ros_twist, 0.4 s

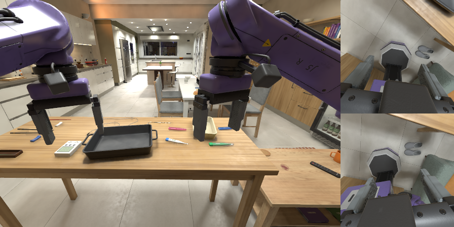R 344 -252 274, 0 0 -100, 0 -100 0, 94. L 491 49 259, 0 0 -100, 0 -100 0, 94. Base. Camera 139 -37 433, 83 -38 -40, -42 -91 0

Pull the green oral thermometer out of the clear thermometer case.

right_twist: {linear: {x: -0.002, y: -0.002, z: 0.000}, angular: {x: 0.00, y: 0.00, z: 0.00}}
right_gripper: {position: 0.094}
left_twist: {linear: {x: -0.002, y: -0.002, z: 0.000}, angular: {x: 0.00, y: 0.00, z: 0.00}}
left_gripper: {position: 0.094}
cmd_vel: {linear: {x: 0.110, y: 0.000}, angular: {z: -0.001}}
